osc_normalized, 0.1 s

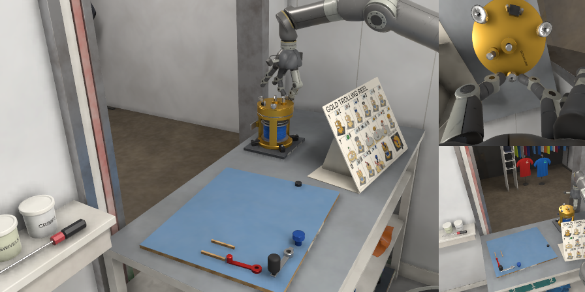R 787 -152 1008, 0 0 -100, 90 -45 0, 25, tips 0 -25 176, 30 124 157, 0 23 178, -30 123 158. Base. Camera 98 1320 1522, 52 -75 -41, -83 -56 -4

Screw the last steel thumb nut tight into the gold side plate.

[0.000, 0.000, 0.000, 0.000, 0.000, 0.000, 0.78, 0.000, -0.007, 0.000, 0.000, 0.000, 0.000, 0.000, 0.009, -0.005, 0.000, 0.000, 0.000, 0.000, 0.000, 0.000]
